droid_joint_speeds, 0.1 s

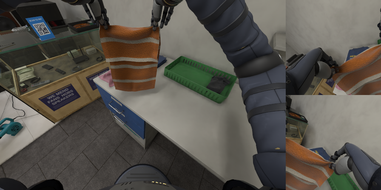R joints 96 20 -54 100 43 -101 63, 591 -44 806, 40 11 -91, 92 -3 40, 2, tips 14 36 124, 22 53 126, 9 53 127, -13 47 121, -27 49 110. L joints 123 45 -90 104 69 -70 64, 598 147 809, 39 -13 -91, -92 3 -40, 0, tips 17 -36 125, 22 -51 126, 2 -49 125, -12 -47 122, -28 -49 109. Torso joints 632. Base. Head 0 49. Camera 129 1 922, 66 0 -75, 0 -100 0

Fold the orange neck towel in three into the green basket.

[0.22, -0.32, -0.09, -0.31, -0.16, -0.18, 0.14, 1.00, 0.000, 0.000, 0.000, 0.000, 0.000, 0.000, 0.000, 0.000, 0.000, 0.000, 0.000, 0.000, 0.000, 0.000, 0.000, -0.05, 0.10, 0.13, -0.32, 0.26, 0.24, -0.59, 1.00, 0.000, 0.000, 0.000, 0.000, 0.000, 0.000, 0.000, 0.000, 0.000, 0.000, 0.000, 0.000, 0.000, 0.000, 0.000, -0.002, 0.000, 0.000, 0.00, 0.00, 0.00]
